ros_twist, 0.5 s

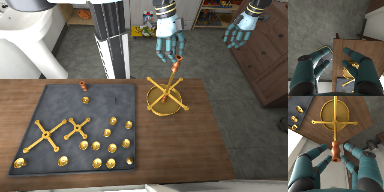R 475 16 355, 42 13 -90, -26 97 2, 39, tips 18 -28 131, 19 28 131, -19 19 134, -19 -18 134. L 502 380 299, 0 0 -100, 88 -47 0, 32, tips 19 24 131, 19 -24 131, -19 -24 131, -19 24 131. Base. Camera 730 -297 686, -42 32 -85, 54 84 5

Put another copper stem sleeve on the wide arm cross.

right_twist: {linear: {x: 0.000, y: 0.002, z: -0.055}, angular: {x: 0.00, y: 0.00, z: 0.00}}
right_gripper: {position: 0.039}
right_thumb: {thumb_x: 0.000, thumb_y: 0.000, thumb_z: 0.000}
right_index: {index_x: 0.000, index_y: 0.000, index_z: 0.000}
right_middle: {middle_x: 0.000, middle_y: 0.000, middle_z: 0.000}
right_ring: {ring_x: 0.000, ring_y: 0.000, ring_z: 0.000}
left_twist: {linear: {x: 0.000, y: 0.000, z: 0.000}, angular: {x: 0.00, y: 0.00, z: 0.00}}
left_gripper: {position: 0.032}
left_thumb: {thumb_x: 0.000, thumb_y: 0.000, thumb_z: 0.000}
left_index: {index_x: 0.000, index_y: 0.000, index_z: 0.000}
left_middle: {middle_x: 0.000, middle_y: 0.000, middle_z: 0.000}
left_ring: {ring_x: 0.000, ring_y: 0.000, ring_z: 0.000}
cmd_vel: {linear: {x: 0.000, y: 0.000}, angular: {z: 0.000}}
